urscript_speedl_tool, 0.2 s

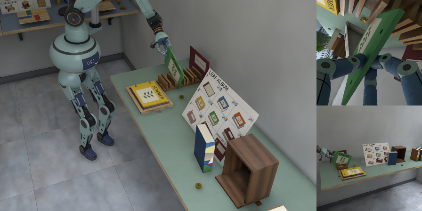R 56 1037 1867, 34 54 -77, 92 -1 40, 1, tips 0 -12 145, 6 4 144, -3 4 145. Base. Camera 1198, 0 61 79, 100 0 0

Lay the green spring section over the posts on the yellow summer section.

speedl(in_tool([-0.157, 0.001, -0.029, 0.07, 1.05, -0.01]), a=5)
rq_move(190)
set_thumb([0.000, 0.000, 0.000])
set_index([0.000, 0.000, 0.000])
set_middle([0.000, 0.000, 0.000])
set_base([0.000, 0.000, 0.00])
